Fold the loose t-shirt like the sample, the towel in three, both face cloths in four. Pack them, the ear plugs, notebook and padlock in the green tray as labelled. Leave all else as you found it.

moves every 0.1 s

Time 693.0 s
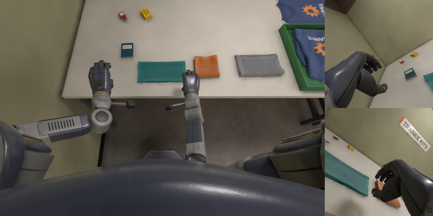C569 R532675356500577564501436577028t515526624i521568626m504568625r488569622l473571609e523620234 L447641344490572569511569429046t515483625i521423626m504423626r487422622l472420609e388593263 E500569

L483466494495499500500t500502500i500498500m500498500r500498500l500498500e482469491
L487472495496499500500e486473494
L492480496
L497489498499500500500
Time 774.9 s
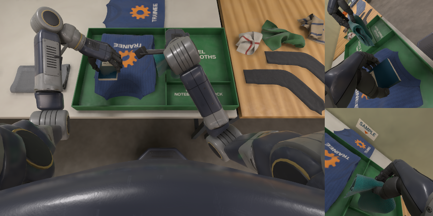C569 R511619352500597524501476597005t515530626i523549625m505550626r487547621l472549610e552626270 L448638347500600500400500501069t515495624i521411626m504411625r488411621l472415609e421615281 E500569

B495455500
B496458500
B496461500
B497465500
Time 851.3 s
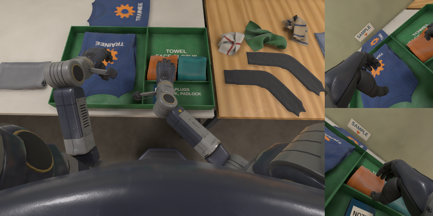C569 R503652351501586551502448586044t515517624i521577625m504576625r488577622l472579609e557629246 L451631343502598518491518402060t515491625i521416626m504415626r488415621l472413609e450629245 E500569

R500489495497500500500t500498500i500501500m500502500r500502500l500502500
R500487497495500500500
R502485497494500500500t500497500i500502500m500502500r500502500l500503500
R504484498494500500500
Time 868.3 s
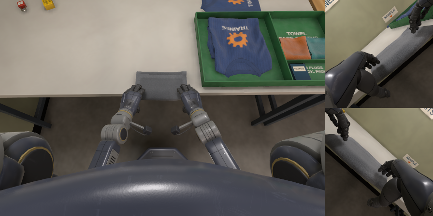C569 R526667325489589545478454586079t515500624i521594625m504594625r488594621l472595607e564617209 L478667325511589545479547414079t515499625i521406626m504403626r488406622l472406607e451616206 E500569

R499504504512500504500t500503500m500497500r500497500l500499501 L500504505512500497500t500501499i500502499m500504500r500502500l500501500
R499505505512500504500t500505500i500496500 L500504506513500497500t500500499i500502500m500504500
R499505506512500503500t500501500i500498500m500497501r500497500l500498501 L500504506513500497500i500504500m500504500r500503500l500501500
R499504506513500503500t500506500i500497500m500497500 L501504506512499497500i500501500m500500499
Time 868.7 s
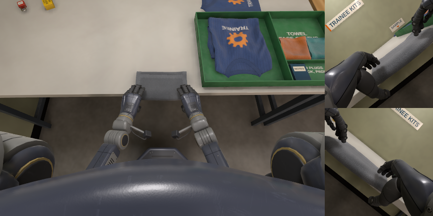C569 R525668328485578561481438576071t515504625i521590626m504591626r488591621l472592608e555617207 L479668328515578561482563425075t515499624i521409626m504409626r488408622l473411609e441617209 E500569

R498504507513500503500t500501500i500499500m500497500r500497500l500499501 L502505506512499497500t500495501i500503500m500501500r500503500l499499500
R497505508512500504500t500505500i500497500m500499500 L503505507513500497500t500497500m500503500
R495505509512500504500t500500499m500497500r500497500l500498501 L505505509513500497500t500496500i500501500m500502500r500503500l499500500
R494505509512500503500t500505500i500498500m500498500l500498501 L506506510512500497500t500490500i500504500m500503500
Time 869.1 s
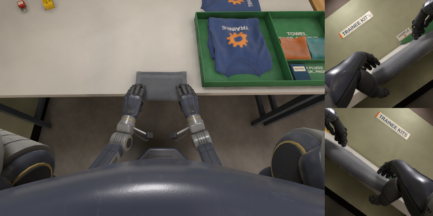C569 R523670332481564574485423562065t515508624i521587626m504588625r488588621l472591609e549619212 L480670332518564575486577438069t515494625i521410626m504411625r488411622l472411609e439620216 E500569

R495504509512500503500t500499500m500497500r500498500l500497501 L506505509511500498500t500497500m500504500r500503500
R497500507509500502500t500499500i500499500l500499500 L503500507509500498500t500501500i500499500m500501500
R499496505505500501500t500499500i500501500m499500500r500498500l500499500 L502495504506500499500t500496500i500502500m500503500l500501500
R500493502503500501500i500499500m500499500 L501492502t500501500
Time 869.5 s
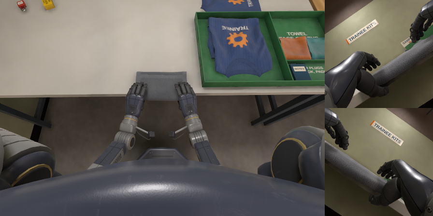C569 R522669335480555581487416553064t515508624i521586626m504587625r488586621l472588609e548622217 L482669335520554582487584447061t515490625i521413626m504414625r488414622l472412609e440623221 E500569

R500493500 L500492501501500500500t500495500
R500495500 L499495500t500502500
hold
hold
hold
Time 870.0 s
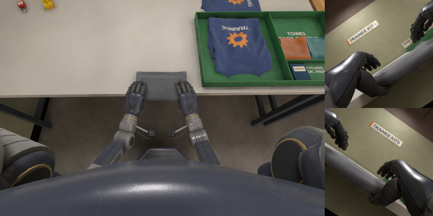C569 R522668336480554582487416552062t515508624i521585626m504586625r488586621l472588609e548622217 L481667336520554582487584448061t515491625i521415626m504415625r488414622l472412609e440623221 E500569

hold
hold
R500498499t500503500i500499500m500499500r500495500l500494500 L500498499t500500499m500501500r500506500l500506500
R500496499t500508500i500496500m500498500 L501497499t500494500i500503500m500502500
R501494500501500500500t500503500i500499500m500499500 L501495499t500499500i500501500m500501500r500504500l500503500
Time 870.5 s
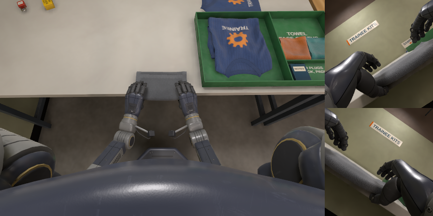C569 R522666336480554582487416552056t515513624i521583626m504584625r488581621l473582609e548622217 L482667336520554582487584448057t515488625i521416626m504416625r488419622l472418609e440623221 E500569

R501493500t500510499i500494499m500496499r500497500l500498500 L500493499t500493500i500505500m500503500r500504500l500502500
R500492500t500501500i500499500m500499500 L500492499501501500500t500500499i500502500r500499500l500498500
R500492499501500500500t500508500i500495500m500497500r500497500l500497500 L500492500t500495500i500503500r500502500l500502500
R501492499t500499500i500499500m500500501l500498500 L500492500t500499500i500502500m500503500r500501500l500501500
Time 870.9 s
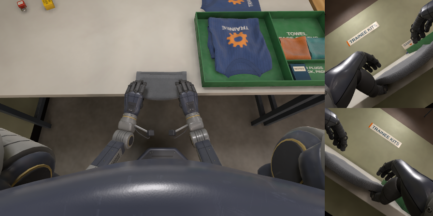C569 R522663336480553582487415551047t515519624i521579625m504582625r488578621l472580609e548621216 L482663336521553582487585448051t515485624i521419626m504419625r488420622l472418609e439622220 E500569

R501492500t500507499i500495500m500498500r500497500l500497500 L500492499t500495500i500503500m500501500r500504500l500505500
R500494500t500497500i500499500m500497500r499500500l500501500 L500494499t500499500i500503500m500503500r500501500l500501500
R500496499t500503500i500498500m500498500r500497500l500498500 L500496499t500495499i500503499r500504500l500504500
R500498499t500496501i500501500m500497500r500501500l500501500 Lt500501500i500501500r500499500l500499500
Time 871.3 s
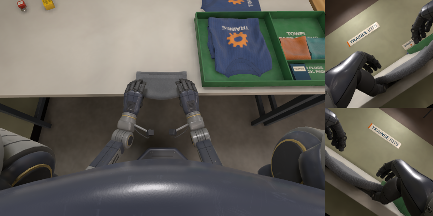C569 R523661336480553582487415551044t515520624i521577625m504579625r487576621l472578609e548621215 L481661336520553582487585448044t515481624i521423625m504422625r488424622l472422609e439621218 E500569

L500499500r500499500
L500499500
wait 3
R500500499t500503499i500499500m500499500r500495500l500495500 L500500499t500497500i500502500m500501500r500506500l500506500
R500501498t500510499i500496500m500498500 L500501498t500490499i500505499m500503499
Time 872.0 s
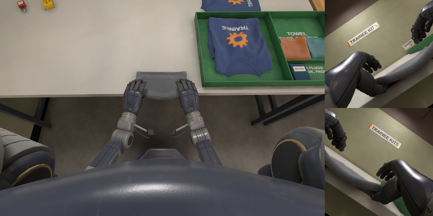C569 R522661336480553582487415551046t515517625i521577625m504578625r488577621l472578609e548621215 L481661336520553582487585449046t515483624i521423626m504422625r488423622l472422610e439621218 E500569

R501502498t500504500i500495500m500495500 L500502498t500495500i500505500m500505500r500504500l500504500
R501502498t500504500i500495500m500495500r500496500l500497500 L500502498t500497500i500503500m500501500r500503500l500503500
R500501498i500495500m500495500 L500501498t500490498i500507499m500504499r500504500l500503500
R500501498t500505499i500498500m500499500r500496500l500496500 L500502498t500497500i500505500m500505500r500504500l500504500
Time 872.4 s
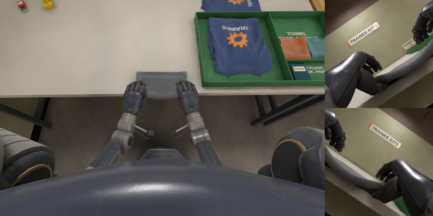C569 R523662335480553582487415551034t516523624i521571625m504572625r488571621l472573609e548621215 L481662335520553582487585449033t515476624i521429625m504426625r488430622l472428610e439621218 E500569

R501502498t501514497i500494499m500497499r500496500l500496500 L500502498t500498500r500503500
R501502499t499503500i500495500m500495500r500496500l500495500 L500501498t500500501i500503501m500504501r500504500l500504500
R500502499t499500501r500497500 L500501498t500498501m500505500
R500501498t499499502i500497501m500496501r500496500l500495500 L500502498t500497501i500505500m499505500r500505500l500505500
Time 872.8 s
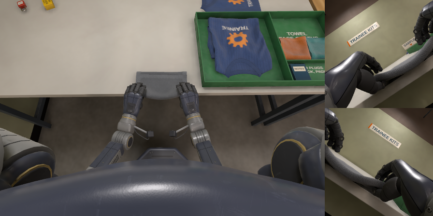C569 R523663335480553582487415551022t515529624i521566625m504567625r488566621l472568609e548621215 L481663334520553582487585448024t515473624i521434626m505432625r488434622l472432610e439621218 E500569

R501501498i500496500m500495500 L500502498t500496500m499505500r500503500
R501502498t500504499i500497499m500498499r500495500l500495500 L500501498t500494499i500505499m500501500r500506500l500506500
R500502498500499501500t501514496i500492498m500495498r500494500l500495500 L500501498t501485496i500509498m500504499r500506500l501506500
R500502498t500505500i500496500m500495500 L500502498500499500500t500496500i500505500m500505500
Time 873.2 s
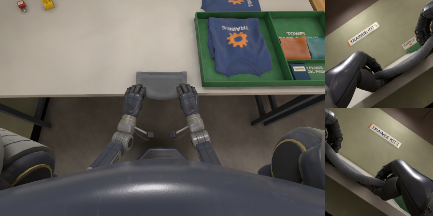C569 R523664334479553582487415551013t515534623i521561624m504563625r488560621l472562609e548621215 L481664334520553582487585449011t516465624i521441625m504437625r488441622l472439610e438621218 E500569

R501502498500500500500t500501501m500497501 L500502498t499499501
Rt500500501i500497501m500496501r500495500l501495500 L499501499t499504501i500504500m500504500r500505500l500505500
R501501499t500504500i500495500m500495500l500494500 L499501499i500506500m500505500r500505500l500506500
R500502498t500505500i500494500m500494500r500495500l500494500 L500502498i500506500m500505500r500506500l500506500
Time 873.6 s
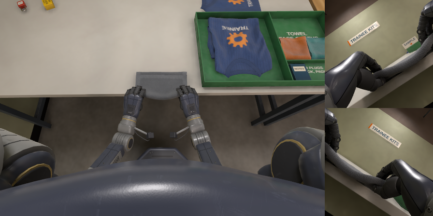C569 R523665334479553582487415551009t515535625i521558626m504558626r488555622l472556610e548621215 L481665333520553582488585448010t515468625i521444626m504442625r488446622l473444610e439621218 E500569

Rt500506499i500493499m500494499r500495500l500494500 Li500507499m500505500r500506500l500506500
Rt500502499i500492499m500493499r500495500l501494500 Li500507498m500506499r500506500l500505500
Ri500491498m500493499r500495500 Li500506498m500506499
Ri500497499m500493499r500496500 Lm500506500
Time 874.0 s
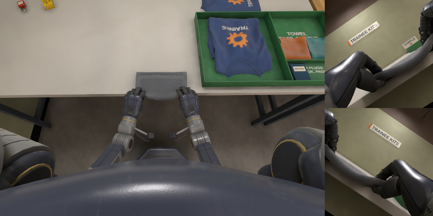C569 R523665334479553582487415551007t515532626i522553626m504553627r487550622l473549610e548621215 L481665333520553582488585448007t515471625i521449626m503448626r487452622l472451610e439621218 E500569

Rt500509498i499495498m500497498 Lt500492498i500502499m501501499
Rt501520494i499490496m500495496 Lt501480495i499508497m501504498
Rt502530489i498484494m500493495 Lt502470490i499514495m501506496
Rt503533486i498481492m501490495 Lt503468487i498517493m501509495
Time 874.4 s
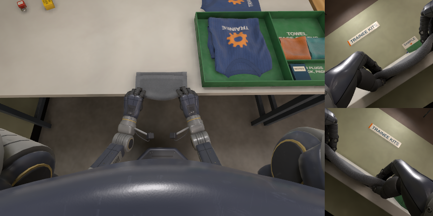C569 R523665334479553582487415551005t515534625i521553626m503553626r487548622l473549610e548621215 L481665333520553582488585448004t516468625i522449626m504448626r487453622l473451610e439621218 E500569

Lt503468487i497517492
Ri499481492 Lt502467486i495517492m500511495
hold
Rt503532486
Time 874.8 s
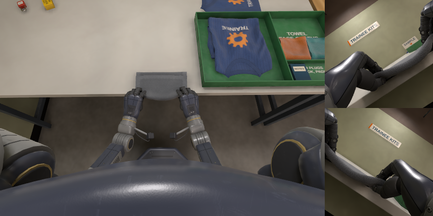C569 R523665334479553582487415551004t515534625i522553626m505553626r487548622l473549610e548621215 L481665333520553582488585448003t516467625i522449626m502449626r487453622l473451610e439621218 E500569

hold
Lm503510495
hold
hold
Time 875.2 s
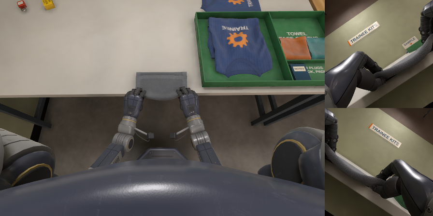C569 R523665334479553582487415551004t515534625i522553626m505553626r487548622l473549610e548621215 L481665333520553582488585448003t516467625i522449626m504449626r487453622l473451610e439621218 E500569

hold
R501496501499500500500e496498498 L500496500499500500500
R501491502498500499500e497497495 L500491502498500500500
R500487502496500499500 L499487503497500500500
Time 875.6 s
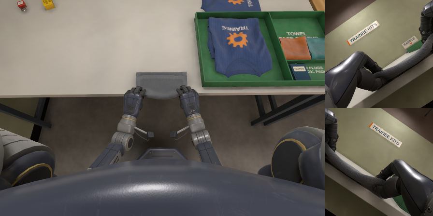C569 R523663334479555581487416553004t515534625i522552626m505553626r487548622l473549610e547620214 L481663334520555581488584447003t516467625i522449626m504449626r488453622l473451610e439621217 E500569

R500484504495500499500 L499484504496501501500
R500483505495500498500t503533486 L500483505495501502500
R500483506496500498500 L501483506495500501500
R500483507496500499500m500489495 L500483507495500501500
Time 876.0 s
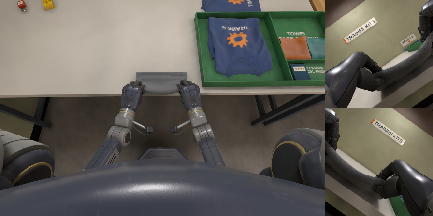C569 R523656337480561577485421559004t516534625i522552626m505553626r487548622l473549610e549619212 L481656336519561577486579441003t516467625i522449626m504449626r488453622l473451610e439620215 E500569

R500484507495500499500 L500484508495500501500i497518492
R500485508495501499500 L499485509496500501500
R500485510495501499500i497481492 L500485509496500501500
R500485511495500498500 L500485510495500501500i498518492
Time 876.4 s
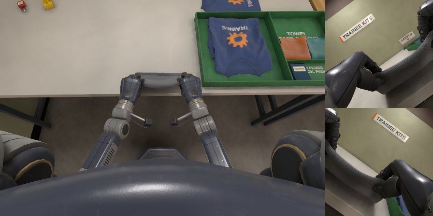C569 R523649341482567572484426566004t516534625i523551626m503552626r487548622l473549610e553620213 L481649340518567572484574435003t516468625i521450626m504449626r488453622l473451610e441620215 E500569

R501485511495500498500 L500485511495500501500
R501486511496500499500t503535485i496482492m501489495 L500485511495500502500
R500486511496500499500 L500486511495500502500
R500486511496500499500 L500486511496500501500
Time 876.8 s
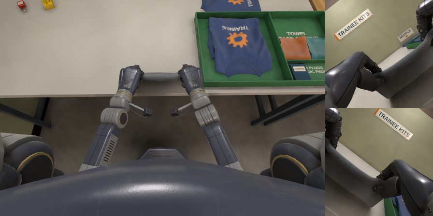C569 R523643346483573567482431570003t515533625i520552626m503551626r487548622l473549610e560623219 L481643345517573567483569430003t516468625i521450626m504450626r488453622l473451610e446622218 E500569

R500486511496500499500 L500486511496500501500
R500486512496500498500 L500486512496500501500
R500486512496500498500i499481492 L499486512496500501500
R500487512496500499500 L499487512496500501500
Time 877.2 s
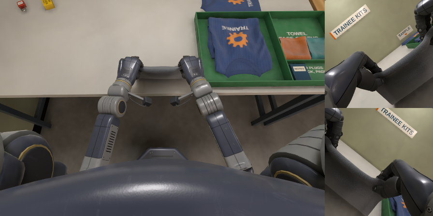C569 R523638351484577562481436575003t516533626i521551626m503551626r487548622l473549610e565625227 L480638351515577562482564425003t516468625i521450626m504450626r488453622l473451610e451624223 E500569

R500488511496500499500 L499487511496500501500
R500489509497500499500m502490495 L499490509497500500500
R500492506498500499500 L500493506498500500500
R500496502 L500496502
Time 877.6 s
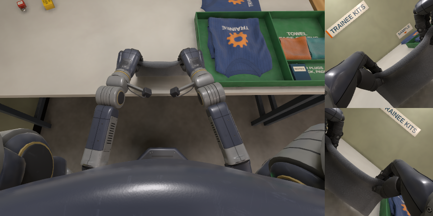C569 R523634355485580558480440577003t516533626i523551626m504551626r487548622l473549610e563627233 L481634354515579559481561423003t516468625i521450626m504450626r488453622l473451610e452626230 E500569

R500498500
R500499499
L500499499
hold
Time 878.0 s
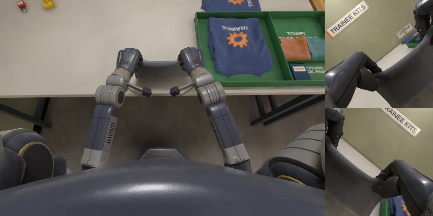C569 R523634355485580559480440577003t516533626i523551626m504551626r487548622l473549610e563627234 L480634355515579559481561423003t516468625i521450626m504450626r488453622l473451610e451627230 E500569

hold
hold
hold
hold
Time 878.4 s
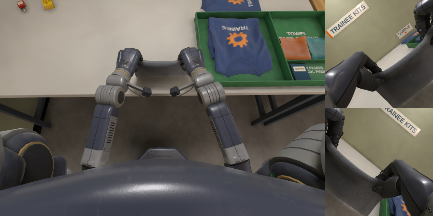C569 R523634355485580559480440577003t516533626i523551626m504551626r487548622l473549610e563627234 L480634355515579559481561423003t516468625i521450626m504450626r488453622l473451610e451627230 E500569

R500499499499500500500
hold
hold
hold
